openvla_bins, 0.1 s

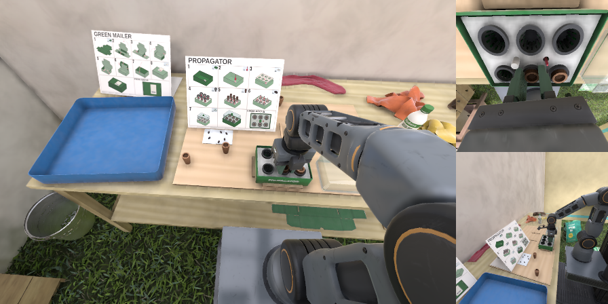R 170 42 572, 0 59 81, 99 -8 7, 24. Base. Camera 553, 0 -59 -81

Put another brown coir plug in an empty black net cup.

128 128 128 128 128 128 106 128 128 128
